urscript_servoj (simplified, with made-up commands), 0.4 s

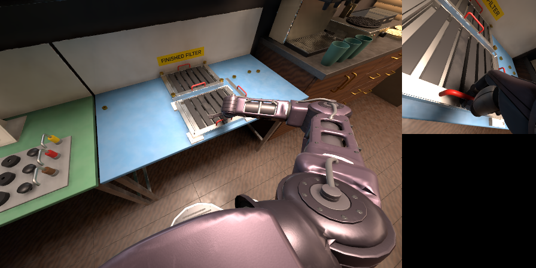R joints 62 61 -83 107 37 -73 72, 488 -292 43, -13 -12 -98, 94 -32 -9, 0, tips 13 37 103, 20 39 105, 5 37 103, -8 36 47, -18 35 43. Torso joints 665. Base. Head -20 56. Camera 118 -27 575, 53 -19 -83, -34 -94 0
servoj([1.0754, 1.0647, -1.4514, 1.8731, 0.6488, -1.2804, 1.2524])
rq_move(255)
set_thumb([0.013, 0.037, 0.103])
set_index([0.020, 0.039, 0.105])
set_middle([0.005, 0.037, 0.103])
set_ring([-0.008, 0.036, 0.047])
set_little([-0.018, 0.035, 0.043])
set_torso([0.665])
set_base([0.000, 0.000, 0.0000])
set_head([-0.3493, 0.9759])

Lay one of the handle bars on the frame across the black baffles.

servoj([1.0753, 1.0641, -1.4512, 1.8730, 0.6488, -1.2812, 1.2530])
rq_move(236)
set_thumb([0.013, 0.025, 0.104])
set_index([0.020, 0.051, 0.105])
set_middle([0.005, 0.050, 0.104])
set_ring([-0.008, 0.036, 0.048])
set_little([-0.017, 0.034, 0.044])
set_head([-0.3467, 0.9749])
